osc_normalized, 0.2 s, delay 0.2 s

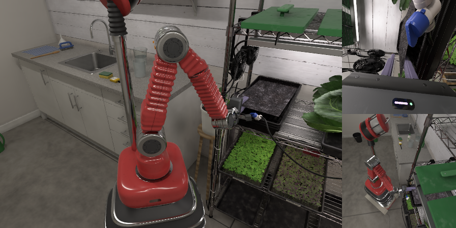R 525 187 119, 70 70 -13, -9 -9 -99, 31. Camera 9 -756 702, 11 84 -54, 99 -15 -3

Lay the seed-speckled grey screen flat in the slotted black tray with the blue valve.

[0.004, 0.000, -0.007, -0.018, 0.022, 0.000, 0.38]
